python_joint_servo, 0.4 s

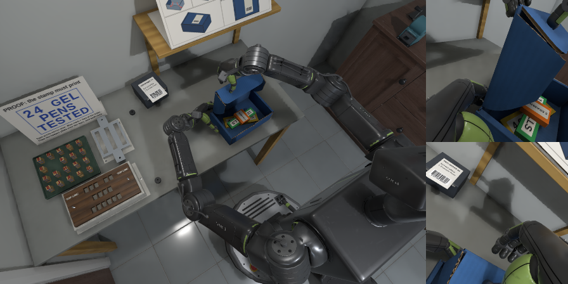R joints 86 4 -62 69 48 -95 53, 598 17 953, -9 0 -100, 100 1 -9, 40, tips 15 20 124, 21 75 125, 4 76 126, -12 76 121, -28 78 109. L joints 50 21 -32 60 95 -74 -6, 561 66 799, -45 -66 -60, -82 57 -1, 96, tips 15 12 123, 21 -107 124, 4 -106 125, -13 -107 122, -28 -104 102. Torso joints 300. Base. Camera 179 386 1668, 31 -26 -91, -53 -85 6
right.servo_j([1.498, 0.075, -1.083, 1.199, 0.834, -1.667, 0.920])
right.gripper.move(0.040)
right.move_thumb(0.015, 0.020, 0.124)
right.move_index(0.021, 0.075, 0.125)
right.move_middle(0.004, 0.076, 0.126)
right.move_ring(-0.012, 0.076, 0.121)
right.move_little(-0.028, 0.078, 0.109)
left.servo_j([0.870, 0.366, -0.564, 1.044, 1.651, -1.288, -0.099])
left.gripper.move(0.096)
left.move_thumb(0.015, 0.012, 0.123)
left.move_index(0.021, -0.107, 0.124)
left.move_middle(0.004, -0.106, 0.125)
left.move_ring(-0.013, -0.107, 0.122)
left.move_little(-0.028, -0.104, 0.102)
torso.move(0.300)
base.move(0.000, 0.000, 0.000)

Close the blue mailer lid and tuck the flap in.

right.servo_j([1.439, 0.176, -1.125, 1.479, 0.810, -1.674, 1.016])
right.move_thumb(0.016, 0.020, 0.124)
right.move_index(0.021, 0.075, 0.126)
left.servo_j([0.860, 0.373, -0.563, 1.064, 1.651, -1.287, -0.090])
left.move_index(0.021, -0.106, 0.124)
left.move_ring(-0.012, -0.106, 0.122)
left.move_little(-0.028, -0.105, 0.103)
